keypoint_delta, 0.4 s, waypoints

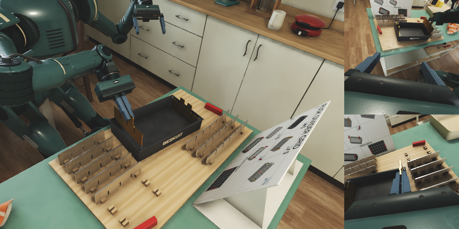R -74 484 563, 53 57 -63, -76 -1 -65, 3. L -46 404 1064, 28 56 -78, -94 0 -34, 110. Base. Camera 633, 8 63 77, 99 -12 0

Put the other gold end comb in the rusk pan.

R499503500497500498504501504 L500500500 B500500500
